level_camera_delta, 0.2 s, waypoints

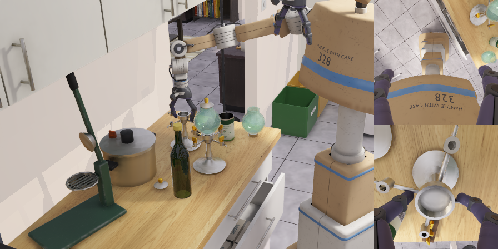R -71 938 1885, 0 100 0, -85 0 52, 66, tips 0 -42 146, 0 40 146. L 309 476 1497, 0 100 0, -53 0 85, 126, tips 0 75 146, 0 -74 147. Base. Camera 1082, -3 46 89, 100 6 0

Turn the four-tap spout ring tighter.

R499501500500501500498t500502500i500500501 L500500500500500500500 B499500499
